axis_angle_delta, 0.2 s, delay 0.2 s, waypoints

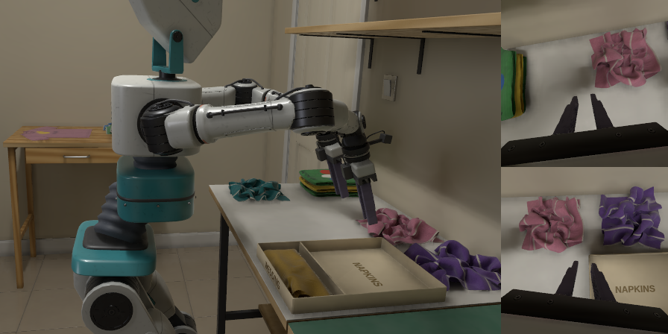R 591 -155 88, 31 0 -95, -17 -98 -5, 31. L 620 97 82, 34 0 -94, -1 -100 -1, 31. Base. Camera -30 -1318 513, 23 94 -23, 97 -23 5

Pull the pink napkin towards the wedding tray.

right position: 3.2 1.3 -1.1; rotation: -0.30 -0.28 0.91 7.5
left position: 2.1 -2.6 -1.3; rotation: -0.47 0.70 -0.54 0.4
base: 0.0 0.0 0.0
